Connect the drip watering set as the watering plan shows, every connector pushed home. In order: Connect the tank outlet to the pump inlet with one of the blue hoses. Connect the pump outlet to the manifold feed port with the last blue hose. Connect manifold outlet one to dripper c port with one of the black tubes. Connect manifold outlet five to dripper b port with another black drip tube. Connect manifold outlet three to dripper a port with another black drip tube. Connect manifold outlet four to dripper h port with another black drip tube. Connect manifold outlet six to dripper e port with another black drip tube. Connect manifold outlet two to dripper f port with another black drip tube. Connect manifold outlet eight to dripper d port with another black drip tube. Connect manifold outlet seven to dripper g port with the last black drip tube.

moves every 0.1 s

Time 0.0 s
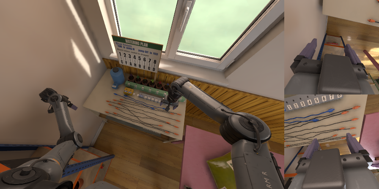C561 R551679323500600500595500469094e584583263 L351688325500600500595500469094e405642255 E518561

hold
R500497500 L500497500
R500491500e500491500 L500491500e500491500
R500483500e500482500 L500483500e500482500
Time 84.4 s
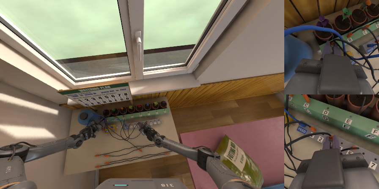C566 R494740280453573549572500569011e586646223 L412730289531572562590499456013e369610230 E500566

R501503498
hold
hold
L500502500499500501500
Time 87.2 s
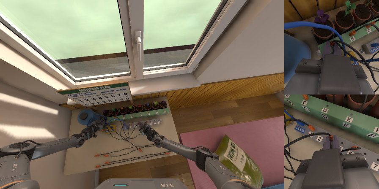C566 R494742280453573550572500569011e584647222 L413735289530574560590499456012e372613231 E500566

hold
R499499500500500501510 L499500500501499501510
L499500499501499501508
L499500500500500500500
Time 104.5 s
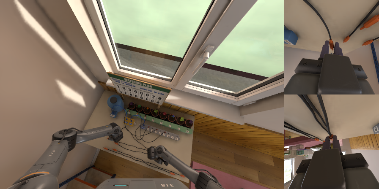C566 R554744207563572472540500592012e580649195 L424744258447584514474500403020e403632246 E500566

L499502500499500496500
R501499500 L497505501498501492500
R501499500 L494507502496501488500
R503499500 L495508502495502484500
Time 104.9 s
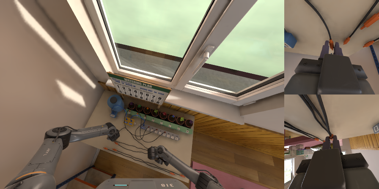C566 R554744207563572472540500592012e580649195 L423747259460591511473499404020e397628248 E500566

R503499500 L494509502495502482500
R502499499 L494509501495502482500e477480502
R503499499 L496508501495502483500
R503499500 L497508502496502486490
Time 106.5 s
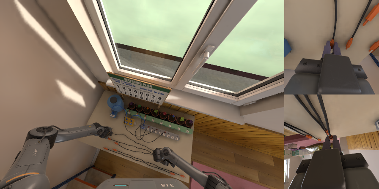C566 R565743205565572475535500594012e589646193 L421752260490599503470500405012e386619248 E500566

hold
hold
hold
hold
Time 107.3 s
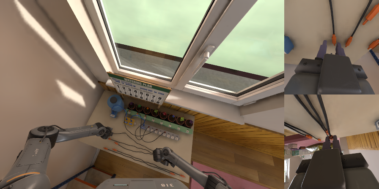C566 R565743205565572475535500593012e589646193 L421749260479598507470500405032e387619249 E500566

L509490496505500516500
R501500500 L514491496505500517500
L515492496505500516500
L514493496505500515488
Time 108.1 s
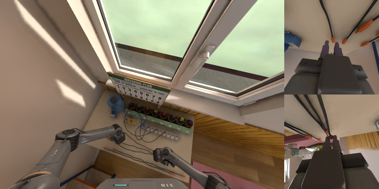C566 R565743205565572475535500593012e589646193 L429744257448584517470500405020e405634246 E500566

hold
hold
hold
hold
L498500501500497501500e505502500
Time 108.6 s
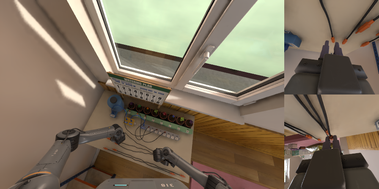C566 R565743205565572475535500593012e589646193 L429744257448584517470500405020e406634246 E500566

L497501501500493503500
L496503500501489505500
L494504499501486506500
L492504500501486508500
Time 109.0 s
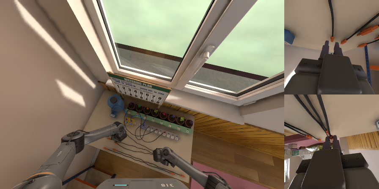C566 R565743205565572475535500593012e589646193 L427745257439579507488499401020e411638243 E500566

R500500500 L492506500501489509500
L495510499501493509500
L495511499501497509500
L497509500501500506500
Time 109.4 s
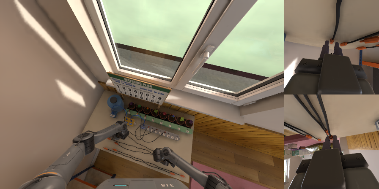C566 R565743205565572475535500594012e589646193 L424749257428570502497500400020e423642242 E500566

L499506500500500503500
L499503501500500502500
hold
hold
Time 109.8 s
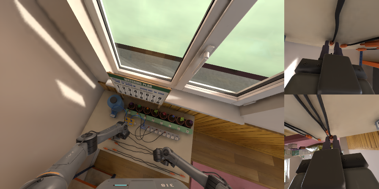C566 R565743205565572475535500593012e589646193 L424751257427568502497500400020e427643242 E500566

L500500500500500500480
hold
hold
hold
hold
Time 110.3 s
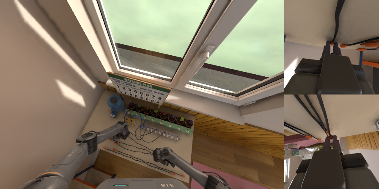C566 R565743205565572475535500593012e589646193 L424751257427568502497500400013e427643242 E500566

hold
hold
hold
R500497500502501502500 L500496500501499497500
R499492501504503504500 L502491500502498494500
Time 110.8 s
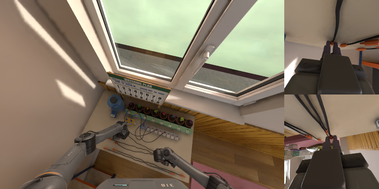C566 R565742205564573476536499593012e590645192 L424750257428569502497501400012e425642242 E500566

R499486502507505506500 L506484500502497490500
R502481504509506508500 L514478500503496486500
R505477508511507509500 L524473500504495485500
R508476511511507509500 L533471499504495485500
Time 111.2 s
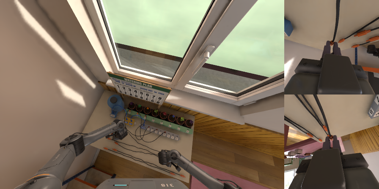C566 R566733208551584482546491588012e602639187 L432739257445584503505506400012e411639239 E500566

R508481510508505507500e523485495 L532478500503497489500e492508471
R505488508506503505500e514490498 L520486501502498494500e499514458
R503491506504503504500e512492500 L511489498501498496500e502512464
R504492506504503503500e512491499 L513489500502499495500e503508472
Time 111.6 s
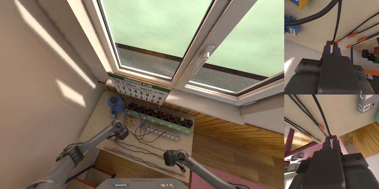C566 R568727212543589487552487584012e610634186 L441732257455589503509508401012e409644225 E500566

R505491506504502503500e513491500 L515489501502499495500e505507476
R505490506504502504500e515489502 L516488499501498495500e508507474
R508483512507505506500e525480505 L528480499502497491500e514508463
R512476518511507509500e536470513 L540472500504496487500e519509456
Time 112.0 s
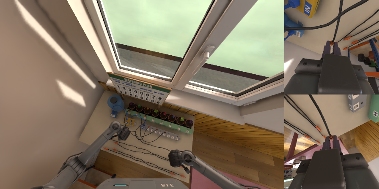C566 R571721216535593494558483580012e618628186 L451724257466594505514510401012e413647212 E500566

R515475520512507510500e544461526 L546470500505495485500e517506462
R515477522512507511500e544453536 L548472502505496485500e512503474
R516480523512508511500e539448536 L551477502504496485500e508501488
R520483525512508511500e530449526 L554482501504495485500e506501501
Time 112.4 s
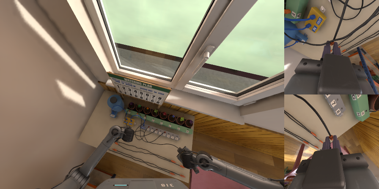C566 R578711226520598508570480568012e636608200 L473713258487599509524512404012e420649199 E500566

R522487527512508511500e522453515 L555484501504495484500e502501514
R522491528512507510500 L555486502504496484500e496500526
R522495529512507510500 L555490502504496485500e489497539
R524498528512508511500 L556494502504496484500e487494548
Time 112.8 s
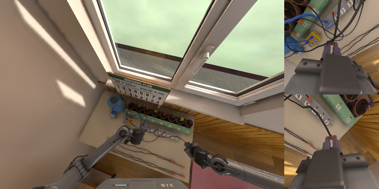C566 R588708238506597525581481556012e644590204 L498708258509598516533512406012e419649210 E500566

R525499529513508510500 L556498503504495484500
R524500529513507510500 L556500503504495484500
R525500527512507510500 L556501503504496484500
R525500527512507510500 L556502504504496484500
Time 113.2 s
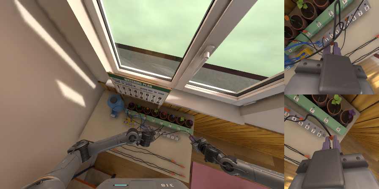C566 R599707251495590543589485543012e645582205 L523707260531592523542509410012e419645231 E500566

R525501528512508511500 L552505504504496485500
R523503526512508511500 L547510503504496485500
R518511521512507510500 L535521503504496485500
R512522516512507510500 L522533503504496486500
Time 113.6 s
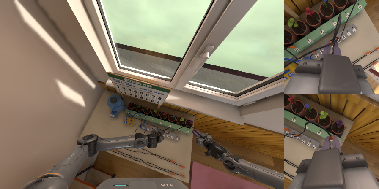C566 R609711262487579559595493530012e645585204 L542714261548582531549503413012e427644239 E500566

R505532511511507509500 L510542503504496488500e514503497
R501537506509506507500 L505545502503497490500
R499535503506504505500 L501541502502498493500
R499528501503503503500 L500533501501499496500
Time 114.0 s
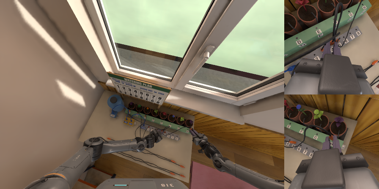C566 R609726264484570570597500522012e638604199 L544732262558573536553500415012e434646236 E500566

R500519501 L500523501
R501511500 L499514501
R501505500500500500500 L499507500
hold
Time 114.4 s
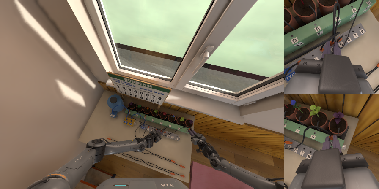C566 R609730264484570570598500521012e635610198 L544737262558573536553500415012e437647234 E500566

R500500500
hold
L500501500
R500502500 L500504500
R500505499 L500506500
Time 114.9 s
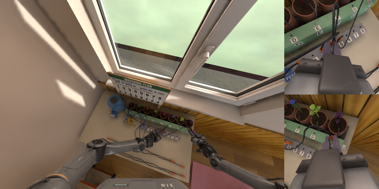C566 R609731264485570570598500521012e634610198 L544738262558573536553500415012e438647233 E500566

R500506499 L500507500
R499506500 L500506500
R500505500 L500505500500500501500
R500504499499500500500 L498506500
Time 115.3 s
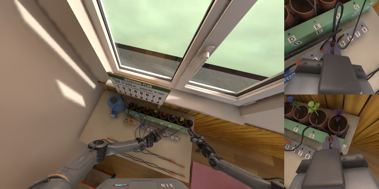C566 R609733264484569570598500521012e633613198 L544740262558573536553500415012e440647233 E500566

R499504499
hold
hold
R498508497496500499500 L497509499499500503500
R498513495492500499500 L495515498499500504500
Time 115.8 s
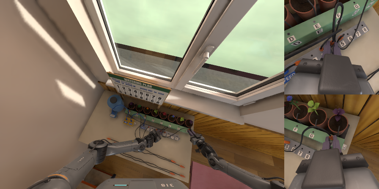C566 R609734264485570570598500521012e633613198 L544741262558573536553500415012e440647232 E500566

R497516493492499499500 L492518497498500504500
R496519490493499499500 L490521496498500505500
R495521488493500499500 L488524495497500507500e510500501
R495523487492500499500 L487524494
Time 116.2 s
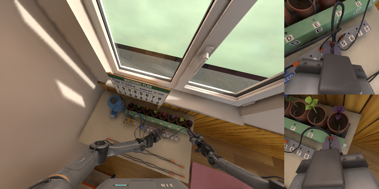C566 R609736264485573567598501522013e632614199 L544743262557574536553500415012e441648232 E500566

R495520487 L486523494497501507500
R495519488 L487522494
R497513492495500499500 L491515496498500505500
R498506496498500499500 L495508498499500503500
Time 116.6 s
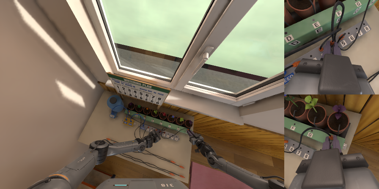C566 R609736264485573567598501522012e632614198 L544743262558573536553500415012e441648232 E500566

R500502498499501499500 L498503499499499501500
R501499500500501500500 L500500500500499500500
R501499501 L500499500
R501499501501500500500
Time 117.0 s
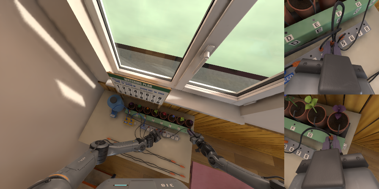C566 R609736264485573567598501521012e633613199 L544743262558573537553500415012e442647232 E500566

hold
hold
R500500500500500500500 L500500500
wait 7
R500500500500500500510 L500500500500500500510
R500500500500500500508 L500500500500500500508
hold
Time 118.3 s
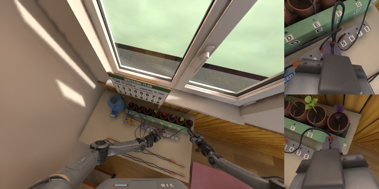C566 R609736264485573567598501521012e632613199 L544743262557573537554500416012e442647232 E500566

hold
hold
hold
hold
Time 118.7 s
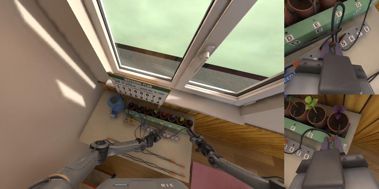C566 R609736264485572567598501521020e632613199 L544743262558573537554500416020e442647232 E500566

R501497498 L499498499
R502492496 L496493498
R503486492500499499500 L493486496
R502480488500498498500 L490478494500501501500
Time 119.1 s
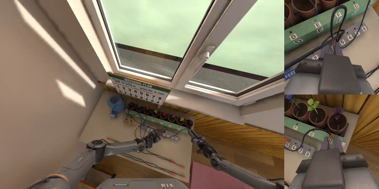C566 R610732262485573567598500522020e635610198 L542739261557573537554500416020e437647232 E500566

R502476486498495497500 L489469493499502503500
R502475488496492495500 L489462493498504506500e472493513
R502475490495489493500 L489460493498505508500e475491515
R500475491494487492500 L486461492498506509500e478491512
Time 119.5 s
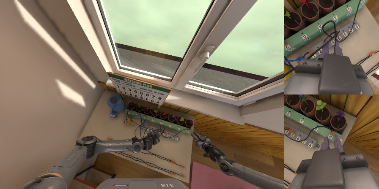C566 R611720256483578560593493536020e642596200 L536721257552580531548503412020e425644237 E500566

R496479490493486491500 L478468489497506510500e476492507
R491484490494485491500 L469478488497506510500
R483491490494485491500 L460487485497506510500
R477496490493486491500 L455493482497506510500
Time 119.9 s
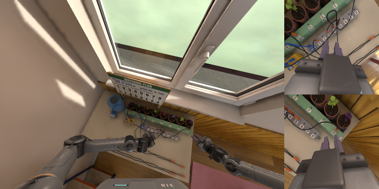C566 R607714252483585549583485554020e645585204 L524712252543587524540505409020e413641238 E500566

R474498491493486491500 L453497480497506510500
R474499491494486491500 L453500479497506510500e471490492
R474499490494486491500 L454501479497506510500
R474498491493486491500 L453501479498506511500
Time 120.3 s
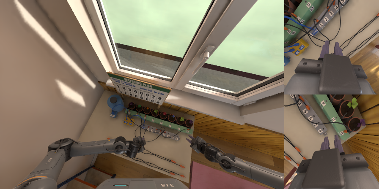C566 R594713247487592536564481574020e645586205 L501711242530594516529507405020e399636234 E500566

R474498491493486491500 L453501478497506511500
R475499490493486491500 L453501479497506510500
R475499489493486491500 L453502479497506510500e477487490
R475499488493487491500 L453501479497506511500e479487491
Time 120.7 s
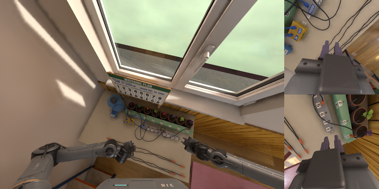C566 R584712243492597525546481587020e643591206 L482711234518598511520507402020e388631229 E500566

R477499486493487491500 L454500479497506510500
R477499484493486492500 L453501478497506510500
R478500483493486491500 L453501479497506510500
R479500483494486491500 L453500479498506510500
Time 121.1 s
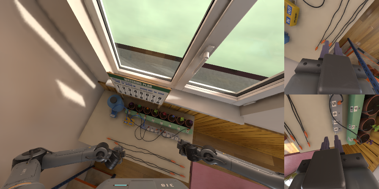C566 R574712237502599514524486596020e639602206 L461712224503600506510505401020e379624224 E500566

R479499483494486491500 L452499479498506511500
R479499482493486491500 L453499479497506511500
R480499484493487492500 L457500481497506509500
R482499487494489492500 L462500483498505508500e487481501
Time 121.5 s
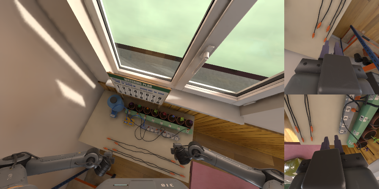C566 R563711229514599505499495600020e631617206 L439711215487599502499502400020e371615221 E500566

R485499489496491493500e456547468 L467499485498504507500e490484502
R487500492497493495500e453539453 L474499489498503506500
R494501492497495496500e456527449 L482500492499502504500
R501501493e473513467 L491501495
